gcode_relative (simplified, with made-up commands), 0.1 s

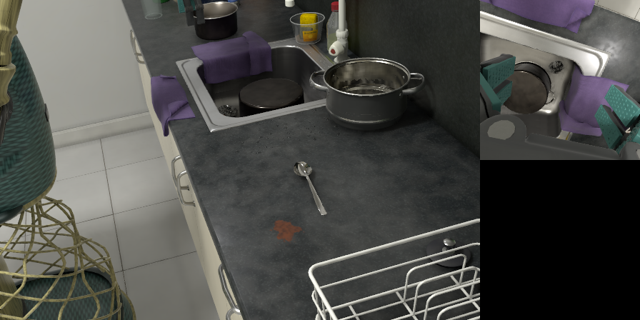R 654 159 1084, 0 0 -100, 0 100 0, 112. Camera 383 -1527 1677, 18 82 -54, 96 -27 -10

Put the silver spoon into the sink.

G91 G1 X-0.2 Y0.0 Z-0.1 A0.0 B0.0 C0.0 S71.9
